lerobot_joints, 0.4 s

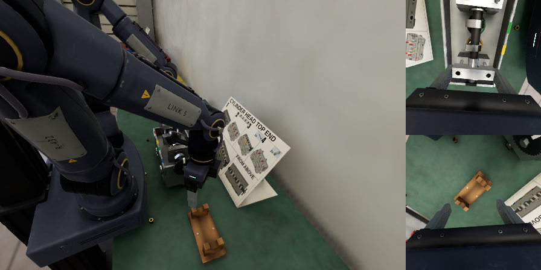R joints -62 -5 -67 131 -31 53 63, 292 -280 206, 0 0 -100, 76 65 0, 93. L joints -55 25 -36 122 -6 44 108, 342 102 189, 0 1 -100, -99 13 0, 79. Torso joints 578. Base. Camera 122 -570 629, 41 71 -58, 88 -46 5
{"right_j1.pos": -61.5, "right_j2.pos": -4.6, "right_j3.pos": -66.9, "right_j4.pos": 131.0, "right_j5.pos": -30.7, "right_j6.pos": 52.8, "right_j7.pos": 63.5, "right_grip.pos": 85, "left_j1.pos": -54.5, "left_j2.pos": 25.4, "left_j3.pos": -35.6, "left_j4.pos": 122.1, "left_j5.pos": -6.4, "left_j6.pos": 44.4, "left_j7.pos": 107.8, "left_grip.pos": 72, "t1.pos": 577.9, "forward.pos": 0.0, "left.pos": 0.0, "turn_left.pos": 0.0}

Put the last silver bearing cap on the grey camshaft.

{"right_j1.pos": -61.5, "right_j2.pos": -4.6, "right_j3.pos": -67.0, "right_j4.pos": 131.0, "right_j5.pos": -30.7, "right_j6.pos": 52.8, "right_j7.pos": 63.4, "right_grip.pos": 85, "left_j1.pos": -51.6, "left_j2.pos": 29.4, "left_j3.pos": -34.2, "left_j4.pos": 123.6, "left_j5.pos": -4.7, "left_j6.pos": 38.5, "left_j7.pos": 106.2, "left_grip.pos": 60, "t1.pos": 577.9, "forward.pos": 0.1, "left.pos": 0.0, "turn_left.pos": 0.0}
